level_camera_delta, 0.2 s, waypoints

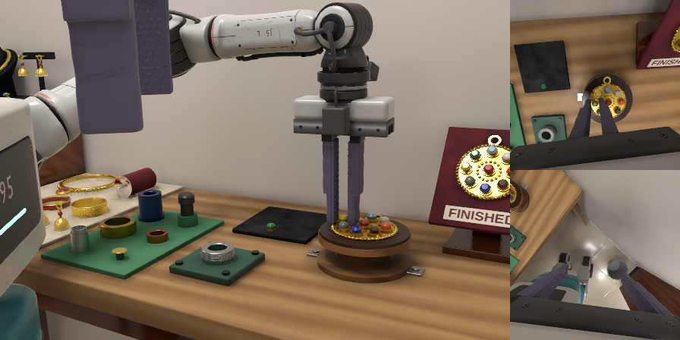R -63 28 301, 0 100 0, 5 0 -100, 128. L 117 262 773, 0 100 0, 91 0 -42, 18. Base. Camera 331, -1 24 97, 100 3 0

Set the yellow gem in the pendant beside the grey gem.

R500500500 L500492501 B500500500
